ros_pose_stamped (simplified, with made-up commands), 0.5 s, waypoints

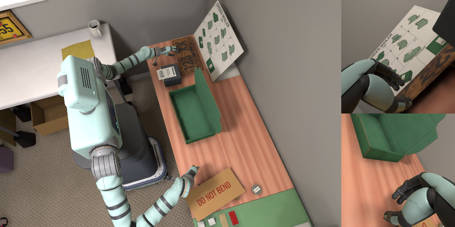R 357 -320 965, 2 1 -100, 82 57 2, 24, tips 13 21 104, 18 58 105, 3 58 105. L 502 490 901, 69 -1 -72, -72 1 -69, 23, tips 12 -21 105, 17 -57 106, 4 -58 105. Base. Camera 263 -482 2202, 6 39 -92, 96 -27 -5
right_pose: {position: {x: 0.3569, y: -0.3200, z: 0.9653}, orientation: {x: 0.463, y: 0.886, z: 0.010, w: 0.004}}
right_gripper: {position: 0.0242}
right_thumb: {thumb_x: 0.0126, thumb_y: 0.0210, thumb_z: 0.1044}
right_index: {index_x: 0.0177, index_y: 0.0578, index_z: 0.1054}
right_middle: {middle_x: 0.0033, middle_y: 0.0577, middle_z: 0.1050}
left_pose: {position: {x: 0.5020, y: 0.4900, z: 0.9006}, orientation: {x: -0.651, y: 0.662, z: -0.265, w: 0.260}}
left_gripper: {position: 0.0232}
left_thumb: {thumb_x: 0.0124, thumb_y: -0.0215, thumb_z: 0.1045}
left_index: {index_x: 0.0175, index_y: -0.0570, index_z: 0.1057}
left_middle: {middle_x: 0.0036, middle_y: -0.0575, middle_z: 0.1051}
base: {forward: 0.0000, left: 0.0000, turn_left: 0.000}

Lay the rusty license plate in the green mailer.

right_pose: {position: {x: 0.3572, y: -0.3202, z: 0.9651}, orientation: {x: 0.463, y: 0.886, z: 0.011, w: 0.004}}
right_gripper: {position: 0.0238}
right_thumb: {thumb_x: 0.0129, thumb_y: 0.0211, thumb_z: 0.1046}
right_index: {index_x: 0.0176, index_y: 0.0577, index_z: 0.1050}
right_middle: {middle_x: 0.0033, middle_y: 0.0575, middle_z: 0.1053}
left_pose: {position: {x: 0.5244, y: 0.4898, z: 0.8825}, orientation: {x: -0.653, y: 0.659, z: -0.264, w: 0.262}}
left_gripper: {position: 0.0236}
left_thumb: {thumb_x: 0.0124, thumb_y: -0.0212, thumb_z: 0.1046}
left_index: {index_x: 0.0174, index_y: -0.0572, index_z: 0.1058}
left_middle: {middle_x: 0.0036, middle_y: -0.0576, middle_z: 0.1052}
